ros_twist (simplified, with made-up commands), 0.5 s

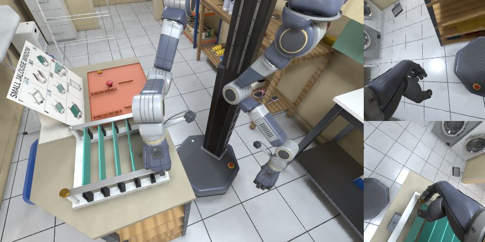R 479 37 1000, -29 -36 -89, 56 69 -46, 26, tips 15 25 125, 23 66 125, 6 67 125, -10 40 66, -21 39 60. L 150 349 706, -42 0 -91, -91 0 42, 38, tips 15 -20 124, 21 -73 125, 4 -74 125, -12 -74 122, -28 -76 110. Base. Camera 678 265 1547, -51 -39 -77, -62 79 1

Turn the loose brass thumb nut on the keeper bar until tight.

right_twist: {linear: {x: -0.008, y: 0.030, z: -0.001}, angular: {x: 0.00, y: -0.01, z: -2.11}}
right_gripper: {position: 0.037}
right_thumb: {thumb_x: 0.000, thumb_y: 0.000, thumb_z: 0.000}
right_index: {index_x: 0.002, index_y: 0.005, index_z: 0.001}
right_middle: {middle_x: 0.002, middle_y: 0.003, middle_z: -0.001}
right_ring: {ring_x: 0.000, ring_y: 0.000, ring_z: 0.000}
right_little: {little_x: 0.000, little_y: 0.000, little_z: 0.000}
left_twist: {linear: {x: 0.000, y: 0.000, z: 0.000}, angular: {x: 0.00, y: 0.00, z: 0.00}}
left_gripper: {position: 0.039}
left_thumb: {thumb_x: 0.000, thumb_y: 0.000, thumb_z: 0.000}
left_index: {index_x: 0.000, index_y: 0.000, index_z: 0.000}
left_middle: {middle_x: 0.000, middle_y: 0.000, middle_z: 0.000}
left_ring: {ring_x: 0.000, ring_y: 0.000, ring_z: 0.000}
left_little: {little_x: 0.000, little_y: 0.000, little_z: 0.000}
cmd_vel: {linear: {x: 0.000, y: 0.000}, angular: {z: 0.000}}
